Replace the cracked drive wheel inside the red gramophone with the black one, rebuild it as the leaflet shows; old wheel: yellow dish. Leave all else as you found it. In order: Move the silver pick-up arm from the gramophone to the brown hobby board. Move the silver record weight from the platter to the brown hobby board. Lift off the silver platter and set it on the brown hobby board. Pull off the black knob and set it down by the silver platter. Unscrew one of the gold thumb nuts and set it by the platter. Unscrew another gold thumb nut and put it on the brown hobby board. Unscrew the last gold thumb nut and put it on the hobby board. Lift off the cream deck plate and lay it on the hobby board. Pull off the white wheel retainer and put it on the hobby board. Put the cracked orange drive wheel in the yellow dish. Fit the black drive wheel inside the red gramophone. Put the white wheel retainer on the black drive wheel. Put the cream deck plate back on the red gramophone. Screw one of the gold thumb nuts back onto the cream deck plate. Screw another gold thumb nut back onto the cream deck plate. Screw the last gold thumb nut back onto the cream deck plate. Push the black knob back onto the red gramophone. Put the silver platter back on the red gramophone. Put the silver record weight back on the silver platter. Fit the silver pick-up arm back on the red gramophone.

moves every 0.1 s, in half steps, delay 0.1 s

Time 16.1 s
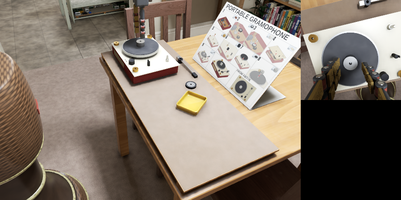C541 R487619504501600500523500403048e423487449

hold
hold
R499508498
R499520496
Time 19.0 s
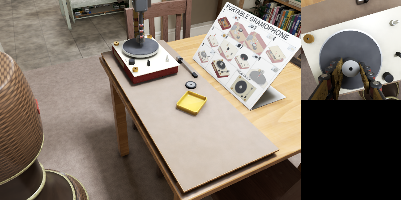C541 R487624504500600500521500402036e424489450

hold
hold
R500478494500508500500
R504462484500516500500
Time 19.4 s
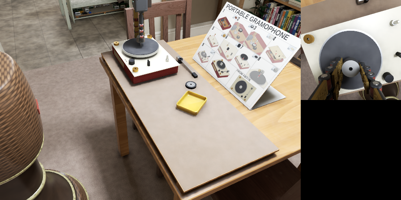C541 R487624504500600500521500402036e424489450

R515458463500528500500
R524468437500540500500
R538486417500550500500
R545502405500556500500
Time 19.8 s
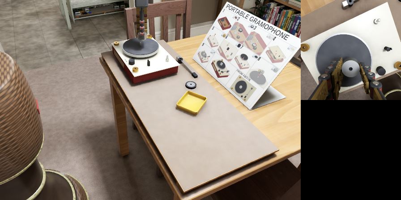C541 R490617497500600500501500400036e424485445

R544516403500560500500
R542524404500560500500
R543532405500558500500
R541538406498558501500
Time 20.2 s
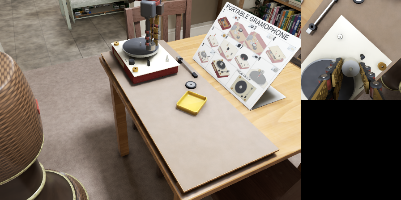C541 R500621477500600501459501409036e430485436

R540546410498560499500
R539552415499560498500
R533564423499558498500
R529570432499556498500
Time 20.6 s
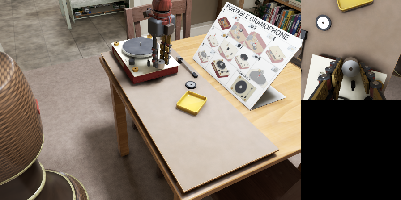C541 R508631458499600500424500435036e438491428

R518568454498548499500
R510558475499534498500
R500540494499518498500
R498520499
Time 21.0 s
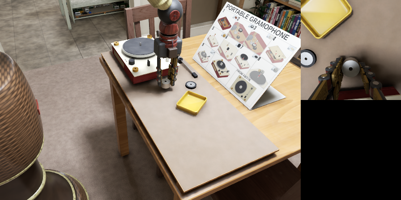C541 R513647448500600500406500467036e446502424

R498506501
hold
hold
R498498501500500500513
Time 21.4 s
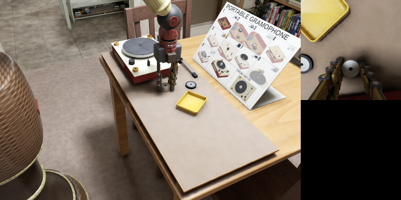C541 R513649448500600500405500468036e447502425

hold
hold
hold
hold
hold
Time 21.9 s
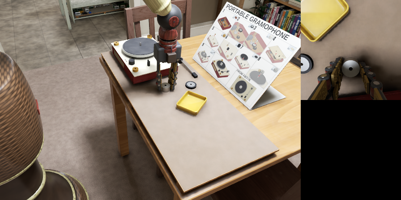C541 R513649448500600500405500468043e447503425

hold
hold
hold
hold
R499478498
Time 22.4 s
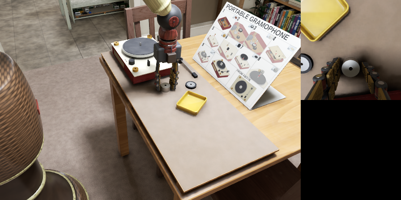C541 R513649448500600500405500468049e447503425

R498458499501500498477
R493436504504498491500
R480428512507496481500
R461426531511492470500
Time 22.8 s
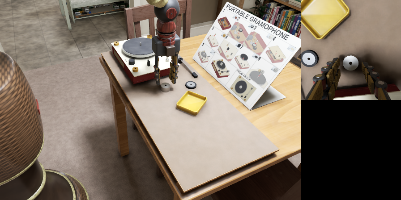C541 R513640449505600502406505467049e443496424

R437436550513488463500
R424450562516484460500
R419462568518484460500
R417472568520482459500
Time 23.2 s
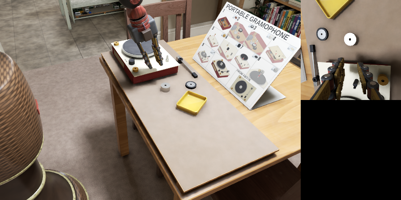C541 R497627462534592516417538460026e420477424

R416480571521480461500e446482521
R414486571522482461500e456498529
R413492576525486462500e465516541
R410502572525494464500
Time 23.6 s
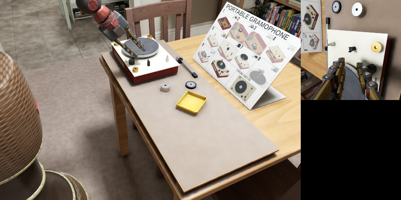C541 R481624475554578533435563458026e411475427

R414504571525504464500
R423514560524514465500
R438524548519518470500
R460530528513516478500
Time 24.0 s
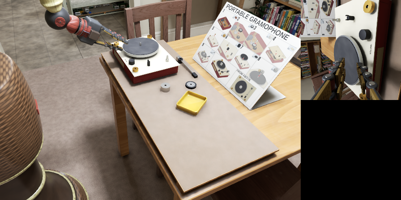C541 R463627490575553540454585475026e400488448

R478526512508512485500
R492514502506508492500
hold
R499498498
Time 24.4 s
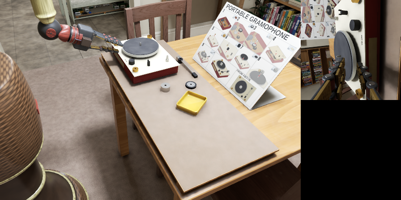C541 R460631492581545537458589482026e398496455

hold
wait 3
R499498498
hold
hold
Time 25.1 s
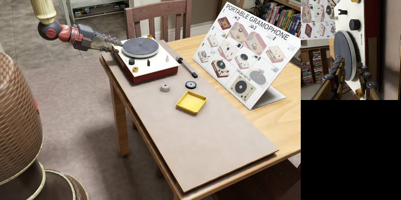C541 R460631492581545537458589482026e398496456

hold
R504504499501500496500
R511510501502500493500
R513516503502500493500
R516512504504500493500
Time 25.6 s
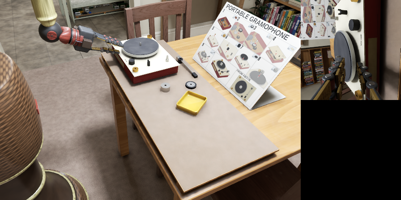C541 R461632492582543538461590482026e399499457

R516506504506500490500
R518500505505500488500
R516500504505500488500
R513498503505500488500
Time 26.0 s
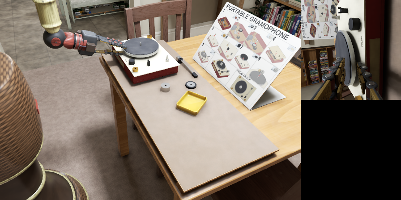C541 R465634494585537539467593485026e402506459

R513496503507500488500
R514496505507500488496
R511498503506500486500
R506498500506500486492
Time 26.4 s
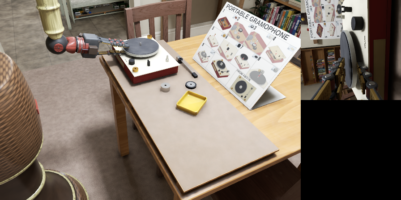C541 R468635495587528540475596489026e404512461

R504498499506500486500
R502498499506500484500
R499500498506500486500
R499500498505500488482
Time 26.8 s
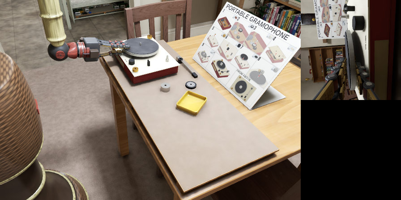C541 R469635495590515541486599494018e405522464

R499500498506500490500
R499500496504500493500
R499500496
hold
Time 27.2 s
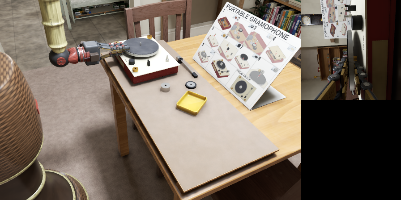C541 R469636495591508542492600497012e405526465

R499498496500500500500
hold
hold
R499496498501500498500
R499496498502500493500
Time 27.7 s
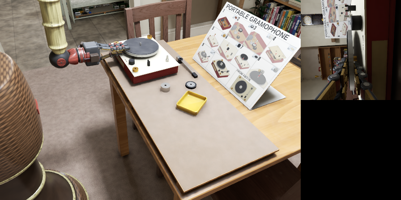C541 R469636495591508542493600497012e405527465

R499496498504500491500
R499496498506500490500
R499496498506500490500
R499494498505500488500
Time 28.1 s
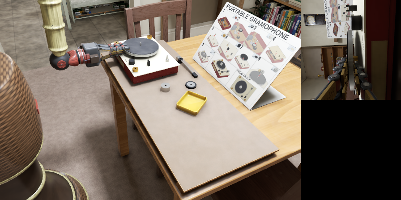C541 R469636495591504542496600499012e406529465

R499494498506500486500
R499494498506500486500
R499490498505500488500
R499484498
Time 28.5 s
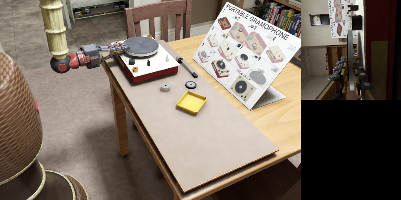C541 R469636495591498542502600501012e406533466

R499474498504500493500
R499466498
R499466498
R499466498
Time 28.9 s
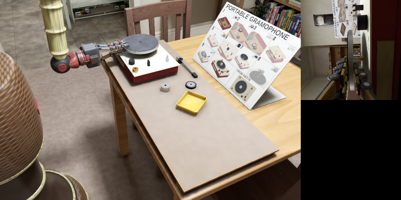C541 R469632495591495542505600502012e405531465

R499476498502500493500
hold
hold
hold
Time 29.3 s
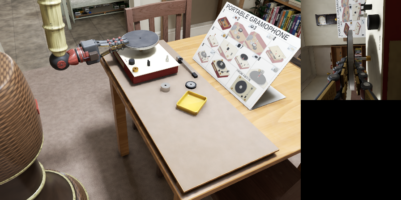C541 R469629495591493542506600502012e405529465

hold
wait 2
R499492498
hold
hold
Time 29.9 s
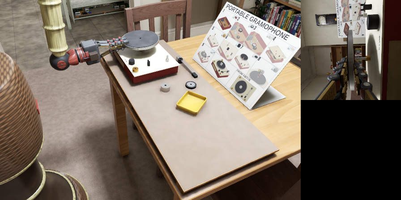C541 R469629495591493542506600503012e405529465

hold
R500482494
R503470489503498495500
R515464477503494495500
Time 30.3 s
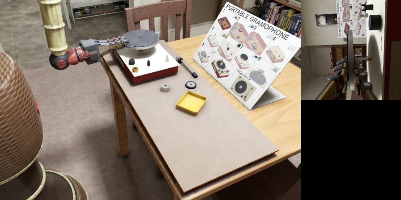C541 R469627495590493542506600503012e405528464

R529468463501490496500
R556474456501488498500
R578480452501488498500
R589488447501490496500
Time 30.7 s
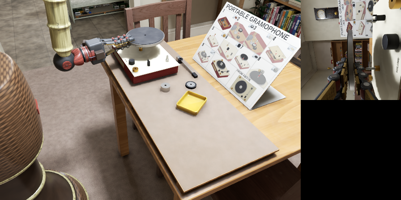C541 R479622487586494552505600503012e419522449

R588492441501490496500
R576498428501488498500
R560498415501486498500
R538504403501486498500
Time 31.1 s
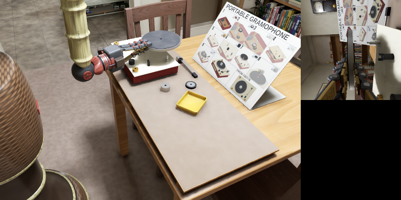C541 R495622473579495561505600503012e434522428

R517506396501488496500
R495510391501488498500
R483512391501488498500
R473514391501488498500
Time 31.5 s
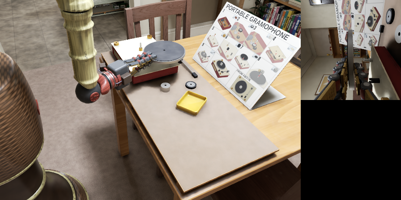C541 R496625454572495569504600503012e440524408

R467516395501488498500
R461520396501488498500
R460522397501490498500
R460524399502490499500
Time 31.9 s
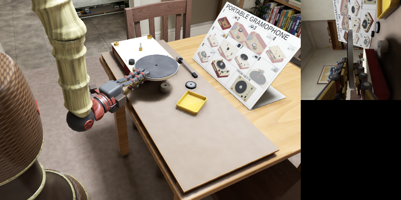C541 R489629432564495577504600502012e441528382

R463528402502488499500
R472536406501488498500
R481542414501488498500
R488546435502488499500
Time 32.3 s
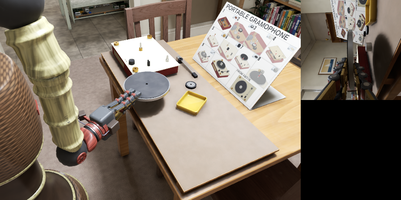C541 R483636411556496583504600502012e437534359

R495550458502492499500
R497550482502496499500
R497548497
R499536502
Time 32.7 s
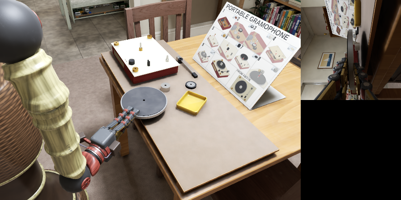C541 R482648403550496586503600503012e436546349

R499522502
R498508501
hold
hold
